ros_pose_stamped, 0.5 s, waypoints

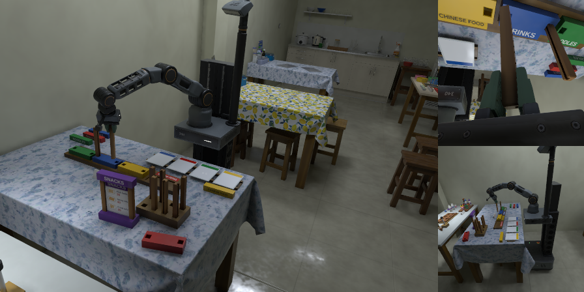R 573 -204 248, -33 -17 -93, 46 -89 0, 17. Base. Camera 1620 806 839, -83 -36 -42, -43 90 8
pose: {position: {x: 0.5734, y: -0.2040, z: 0.2483}, orientation: {x: 0.954, y: 0.229, z: -0.186, w: 0.047}}
gripper: {position: 0.0174}
base: {forward: 0.0000, left: 0.0000, turn_left: 0.000}

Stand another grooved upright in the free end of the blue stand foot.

pose: {position: {x: 0.5253, y: -0.2388, z: 0.2299}, orientation: {x: 0.981, y: 0.011, z: -0.192, w: 0.002}}
gripper: {position: 0.0004}
